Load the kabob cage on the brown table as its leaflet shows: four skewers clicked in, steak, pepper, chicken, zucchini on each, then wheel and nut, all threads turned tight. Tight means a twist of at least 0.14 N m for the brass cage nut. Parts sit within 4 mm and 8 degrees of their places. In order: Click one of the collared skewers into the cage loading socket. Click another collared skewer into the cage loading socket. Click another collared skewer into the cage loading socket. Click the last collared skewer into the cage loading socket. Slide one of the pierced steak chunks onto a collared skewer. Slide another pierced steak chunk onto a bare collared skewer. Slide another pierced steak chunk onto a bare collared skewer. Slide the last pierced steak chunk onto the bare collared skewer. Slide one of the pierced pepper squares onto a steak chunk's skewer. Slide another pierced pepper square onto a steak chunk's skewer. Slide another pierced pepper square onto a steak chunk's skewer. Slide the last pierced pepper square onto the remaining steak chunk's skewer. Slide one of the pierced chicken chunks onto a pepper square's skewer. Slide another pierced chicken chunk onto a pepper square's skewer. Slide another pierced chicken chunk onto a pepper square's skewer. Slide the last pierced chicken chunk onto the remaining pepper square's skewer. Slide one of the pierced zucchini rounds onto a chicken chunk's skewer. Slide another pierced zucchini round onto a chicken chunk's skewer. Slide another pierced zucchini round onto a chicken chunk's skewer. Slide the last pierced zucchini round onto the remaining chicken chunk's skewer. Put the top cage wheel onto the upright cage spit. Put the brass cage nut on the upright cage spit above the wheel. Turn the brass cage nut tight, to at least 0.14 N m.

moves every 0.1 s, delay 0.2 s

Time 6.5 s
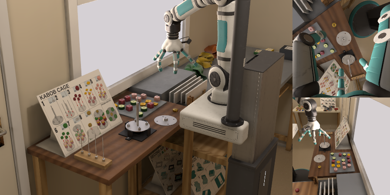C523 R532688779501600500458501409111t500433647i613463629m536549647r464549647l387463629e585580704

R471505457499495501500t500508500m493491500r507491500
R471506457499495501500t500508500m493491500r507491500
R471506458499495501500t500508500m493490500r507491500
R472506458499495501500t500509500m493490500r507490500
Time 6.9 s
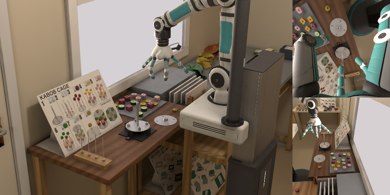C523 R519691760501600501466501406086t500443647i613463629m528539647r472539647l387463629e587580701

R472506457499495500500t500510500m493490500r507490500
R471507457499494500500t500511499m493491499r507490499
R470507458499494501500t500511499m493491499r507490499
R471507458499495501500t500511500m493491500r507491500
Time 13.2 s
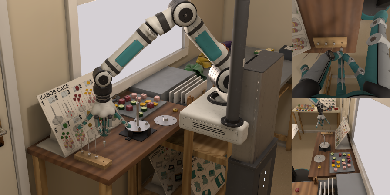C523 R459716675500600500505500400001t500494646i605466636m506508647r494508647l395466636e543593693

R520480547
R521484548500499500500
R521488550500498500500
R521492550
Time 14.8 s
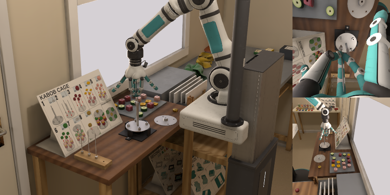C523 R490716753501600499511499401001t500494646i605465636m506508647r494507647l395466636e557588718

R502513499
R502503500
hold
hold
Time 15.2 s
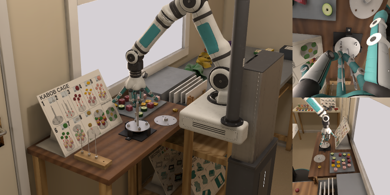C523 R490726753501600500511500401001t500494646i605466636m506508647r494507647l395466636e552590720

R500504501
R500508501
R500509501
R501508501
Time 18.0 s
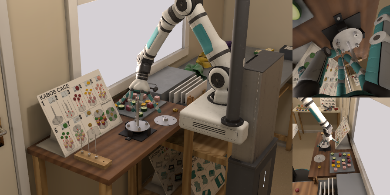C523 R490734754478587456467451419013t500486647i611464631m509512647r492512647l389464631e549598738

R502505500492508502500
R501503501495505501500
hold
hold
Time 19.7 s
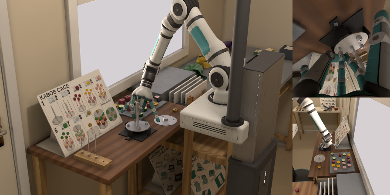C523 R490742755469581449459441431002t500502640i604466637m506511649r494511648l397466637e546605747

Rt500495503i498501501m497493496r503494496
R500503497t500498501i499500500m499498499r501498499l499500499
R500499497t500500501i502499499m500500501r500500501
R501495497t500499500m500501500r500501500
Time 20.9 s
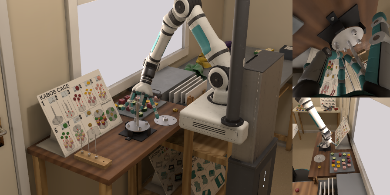C523 R490735754470581450458441431018t500486644i606466635m510516648r490515647l399467639e550600742

R501457499
R501455500
R500455499500500500500
R497459494500501499500l497499497
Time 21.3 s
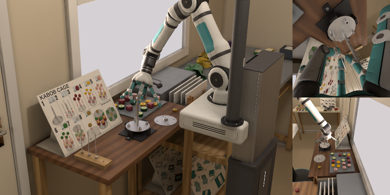C523 R490717754470581450458441431022t500482646i613463629m511516647r489516647l390464632e558592733

R493466486501502497500t500499500
R485481471504503495500
R478495457506505493500
R475502450507506492500
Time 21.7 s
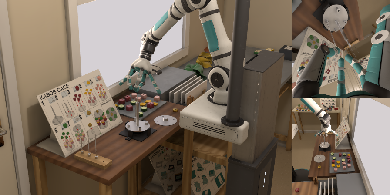C523 R487701750471583453454444430022t500481646i612463629m511516646r489516647l389464631e564586722

R476503450507506492500
R476504451507506492500
R476505452508506492500
R475505452508507493500
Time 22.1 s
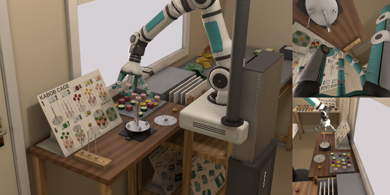C523 R476703728479591464442459430023t500481646i612463629m511516646r489516647l389464631e562585713

R475505451507507493500
R476506451507507493500
R476508452508507494500
R476509452508507494500
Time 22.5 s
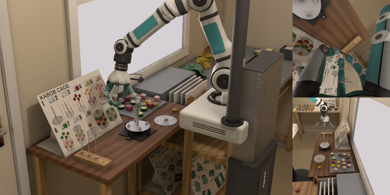C523 R465706707487597478431475432023t500481646i612463629m511516646r489516647l389464631e554587706

R476509452508507494500
R477510453508507494500
R478512456508507495500
R484513467506505497500
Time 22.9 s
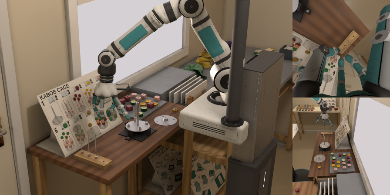C523 R454710686495600492423491437023t500481646i612463629m511516646r489516647l389464631e541594697

R490511479503503498500
R496505491
R500501498
R502499500500500501500
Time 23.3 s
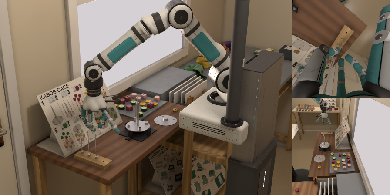C523 R447716673501600500419501442023t500481646i612463629m511516646r489516647l389464631e533600690

hold
hold
R501508501t500501500m500499500r502497499l498500498
R501519501t500505500m498496500r503495499
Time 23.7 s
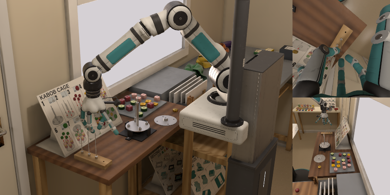C523 R447716673500600500419500442023t500481646i612463629m511516646r489516647l389464631e533600690

R501529500
R501533500t500505500m497496500r503496500
R502534500t500504500m497496500r502497500
R502532501t500501499m499499499r501499499l498499498
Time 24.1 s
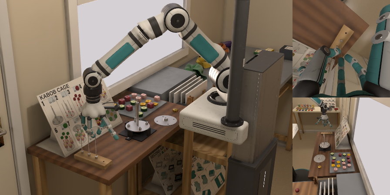C523 R447726673500600500419500442014t500485647i612463629m509513647r491512646l390464632e528604689

R502524501t500502499i499501501m499498499r501499499l499499499
R501516500t500501500i500500499m499499500l497499497
R501507500t500501500i500501500m499499500r501499500l498499498
R501501500i498501502l500500499
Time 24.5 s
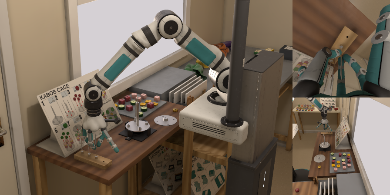C523 R447738673500600500419500442009t500488646i612464630m508510646r493510646l390464632e523609688

hold
Ri496501503l501500500
Rt500500501i502499498m499499500r501500501l496499496
Rt500503501m497496500r503497501
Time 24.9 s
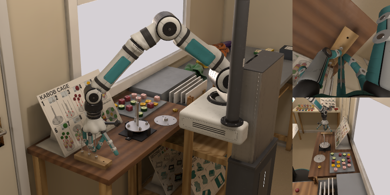C523 R447740673500600500419500442008t500489646i610465632m508510646r493509646l392465634e523610688

Rt500504500r503496500
Rt500505500m496495500r505494502
Rt500504500m495495501l495498495
Rt500501499i499500501m498499498r503497496l496499496
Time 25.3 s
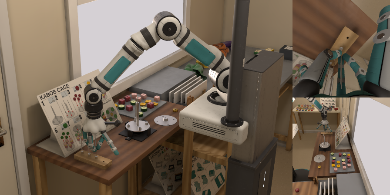C523 R447740673500600500419500442002t500492647i612464630m507507647r494507648l392465634e523610688

Ri497501502l497499497
R502497500i496501503r501498495l498499498
R502493500m500500499r500499498
hold
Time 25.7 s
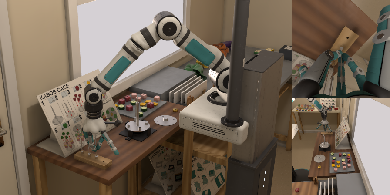C523 R447740673500600500419500442000t500491647i610464631m505506647r496506648l392465634e523609688

R501497501
Ri499501501l498499498
hold
R501497500
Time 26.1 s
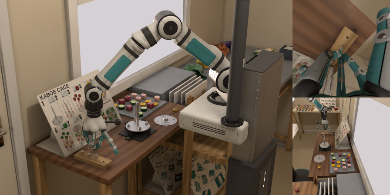C523 R447738673500600500419500442001t500492646i609465632m506507647r495506647l393465634e524609689

R502487500
R503475501
R510466506500501500500
R519462512500502500500
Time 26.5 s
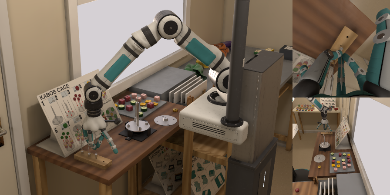C523 R447735673500600500419500442001t500492646i608465633m506507647r495506647l393465635e526606689

R528465518500503500500
R535471524500503499500
R538478529500503499500
R539483532500504500500
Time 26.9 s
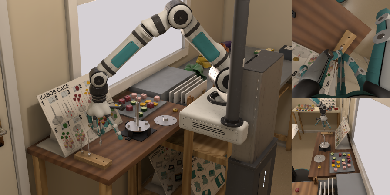C523 R456720679500600500417500445001t500492646i608465633m506507647r495506647l393465635e540595694

R539487534500504500500
R538489536500504499500
R535491538501504499500
R533492540501504499500
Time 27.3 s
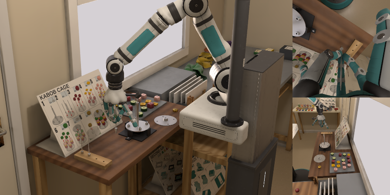C523 R473713693499600499414499449001t500492646i608465633m506507647r495506647l393465635e555586700

R532494542501504499500
R531495543500504500500
R528496544500504500500
R526497546501504499500
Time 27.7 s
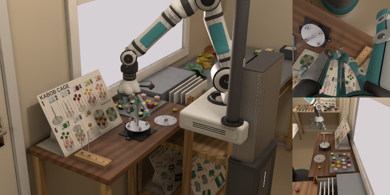C523 R487710711500600500411500455001t500492646i608465633m506507647r495506647l393465635e567583704

R524498547501504499500
R522499548501503500500
R518502547501503500500
R515508541501503499500
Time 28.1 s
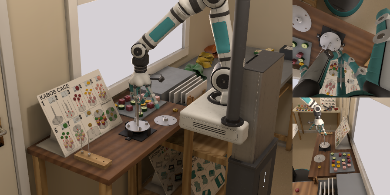C523 R498709731500600499408499460001t500492646i608465633m506507647r495506647l393465635e573582707

R509523525501502499500
R503536509
R500535501
R500525500
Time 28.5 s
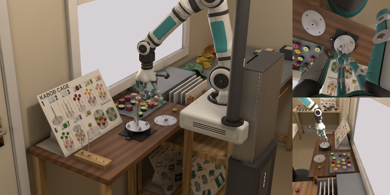C523 R503716745500600499407500464001t500492646i608465633m506507647r495506647l393465635e566584712

R502512500
hold
R502499500
hold
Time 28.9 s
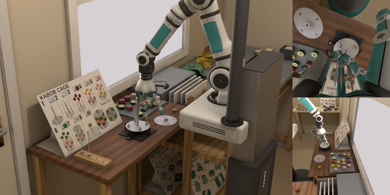C523 R503726745501600500407500464001t500492646i608465633m506507647r495506647l393465635e561585715

R500500501
R500503501
R500507502
R500508501
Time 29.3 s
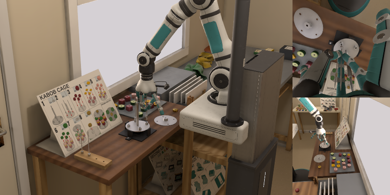C523 R502726745500600500407500464001t500492646i608465633m506507647r495506647l393465635e561586715

R501508501
R502508500
R502507500
hold
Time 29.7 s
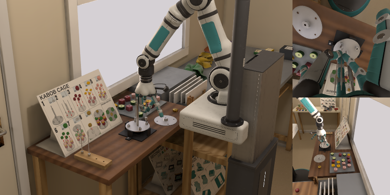C523 R502730746500600500407500464001t500492646i608465633m506507647r495506647l393465635e557587717

hold
hold
Rr500499499l498500499
R501498500t500501500m500499500r500499500l499500500
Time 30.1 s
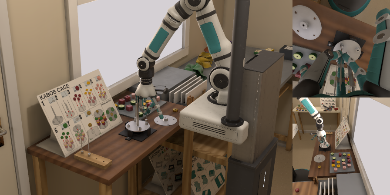C523 R502731745500600500407500464001t500492646i608465633m506507647r495506647l393465635e557587717

Rt500499500m500501500r500501500
R501498500499500501500m501501500r500501500
R502498500498499504500t500498500m501501500r499501500
R504498501497498507500t500498500m501502500r499501500
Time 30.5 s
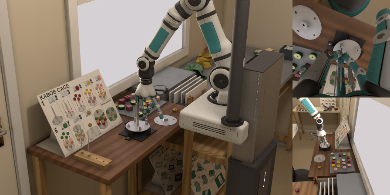C523 R502731745500600500407500464003t500491647i608465633m506508647r494507648l393465635e557587717

R504496501495496510500t500495500i502499499m503504500r496505500l497499498
R504495500494495512500i503499497m502503499r497505499l495499496
R504497500493494513500i503499497r498504499l495498495
R504500501493493513500m500501500l496499496
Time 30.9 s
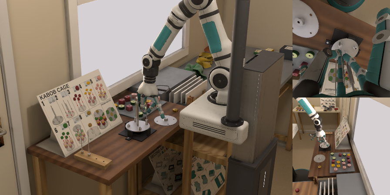C523 R503730745486599492410484459011t500487646i611464631m509510647r492510647l392465633e562586718

R503503502493493513500i504498496
R503506501493493513500i506498494
R503508502493492513500
R503510502492492512500i504499496
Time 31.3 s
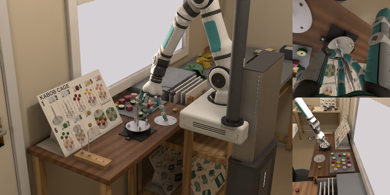C523 R503731745469593480419463453013t500486646i610464632m509511647r491512646l388464630e563586723

R502510502493492512500
R501509501495493511500
R501506501496495508500
R502503500498497505500
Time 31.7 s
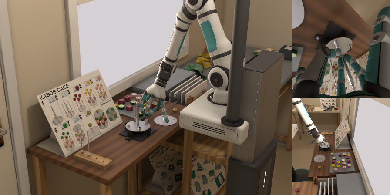C523 R503735746457584466433445450013t500486646i610464632m509511647r491512646l388464629e560591733

R502501500
hold
hold
hold
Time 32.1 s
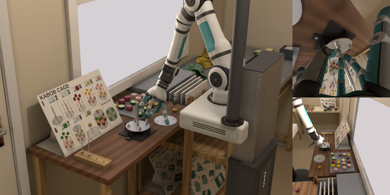C523 R503736746454581464437442449013t500486646i610464631m509511647r491512646l388464629e559593736

hold
R501500499499500500500
hold
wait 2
R501503500t500503500i502499498m498497500r502498500
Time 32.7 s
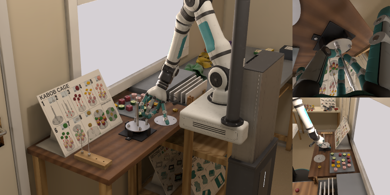C523 R503737745454581463437441450013t500486646i610464631m509511647r491512646l388464629e558593737

R501507500t500505500m497496500r503496500
R501508500t500505500m497496500
R502507500t500505500m496496500r503496500
R501508499t500499500m498498498r502498498
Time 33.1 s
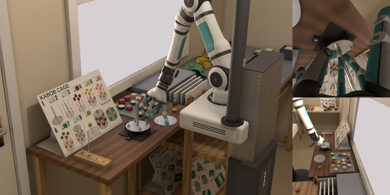C523 R503739746454581463437441449006t500491646i610464632m507509647r492510647l388464629e557594738

R499510498t500500499i500500499m496495496r504496496l503501503
R498511498t500500499i496501503m495494495r505494495l506502505
R498511498t500498501i495502505m495495496r504495496
R498509498t500497502i497501503r504496497l506502505
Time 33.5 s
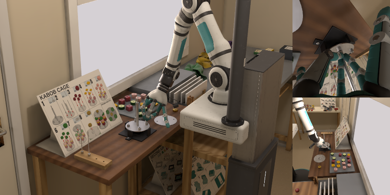C523 R504742746454581463437441450002t500497641i607465634m508509647r492509646l390465632e556596741

Rm496495497l506502505
Rl506502504
Rl506502504
Rm497496498r503497498l503501502
